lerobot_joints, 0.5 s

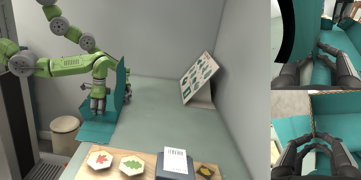R joints -19 -14 54 59 41 -124 -30, 458 -82 873, -1 -5 -100, -3 100 -5, 0, tips 18 -8 145, 18 5 144, -18 6 144, -18 -7 144. L joints 22 19 29 9 102 -106 -1, 537 128 859, 18 -92 -34, -98 -19 -1, 4, tips 18 10 143, 18 -10 143, -18 -10 143, -18 7 142. Torso joints 798. Base. Camera 727 -888 1381, -11 91 -41, 99 15 7
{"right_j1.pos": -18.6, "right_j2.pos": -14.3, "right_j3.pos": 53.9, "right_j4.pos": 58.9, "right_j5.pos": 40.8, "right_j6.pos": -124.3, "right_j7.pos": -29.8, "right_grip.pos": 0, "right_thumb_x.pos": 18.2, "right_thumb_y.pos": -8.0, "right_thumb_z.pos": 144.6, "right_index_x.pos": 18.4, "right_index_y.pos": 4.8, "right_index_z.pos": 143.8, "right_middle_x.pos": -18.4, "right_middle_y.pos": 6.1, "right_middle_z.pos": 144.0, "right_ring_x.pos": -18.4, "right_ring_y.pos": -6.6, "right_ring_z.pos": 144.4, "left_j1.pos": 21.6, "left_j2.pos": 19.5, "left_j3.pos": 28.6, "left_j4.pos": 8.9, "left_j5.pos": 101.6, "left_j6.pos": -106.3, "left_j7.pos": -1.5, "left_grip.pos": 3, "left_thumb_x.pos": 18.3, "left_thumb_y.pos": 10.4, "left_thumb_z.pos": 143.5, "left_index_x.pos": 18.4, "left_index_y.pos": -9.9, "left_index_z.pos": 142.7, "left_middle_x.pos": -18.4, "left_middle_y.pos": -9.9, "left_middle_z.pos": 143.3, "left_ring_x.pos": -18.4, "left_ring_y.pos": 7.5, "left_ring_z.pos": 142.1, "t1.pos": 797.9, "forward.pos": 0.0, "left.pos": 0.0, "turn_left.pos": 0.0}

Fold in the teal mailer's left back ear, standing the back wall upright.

{"right_j1.pos": -21.5, "right_j2.pos": -5.9, "right_j3.pos": 47.7, "right_j4.pos": 50.3, "right_j5.pos": 34.8, "right_j6.pos": -123.3, "right_j7.pos": -28.0, "right_grip.pos": 0, "right_thumb_x.pos": 18.5, "right_thumb_y.pos": 6.9, "right_thumb_z.pos": 136.6, "right_index_x.pos": 18.4, "right_index_y.pos": -16.5, "right_index_z.pos": 131.7, "right_middle_x.pos": -18.4, "right_middle_y.pos": -16.7, "right_middle_z.pos": 131.2, "right_ring_x.pos": -18.4, "right_ring_y.pos": 16.8, "right_ring_z.pos": 131.3, "left_j1.pos": 21.4, "left_j2.pos": 20.4, "left_j3.pos": 27.6, "left_j4.pos": 8.8, "left_j5.pos": 101.5, "left_j6.pos": -106.1, "left_j7.pos": -1.7, "left_grip.pos": 0, "left_thumb_x.pos": 18.3, "left_thumb_y.pos": 8.5, "left_thumb_z.pos": 142.6, "left_index_x.pos": 18.4, "left_index_y.pos": -5.7, "left_index_z.pos": 141.4, "left_middle_x.pos": -18.4, "left_middle_y.pos": -3.5, "left_middle_z.pos": 140.9, "left_ring_x.pos": -18.4, "left_ring_y.pos": 0.0, "left_ring_z.pos": 138.6, "t1.pos": 796.9, "forward.pos": 0.0, "left.pos": -0.1, "turn_left.pos": 0.0}
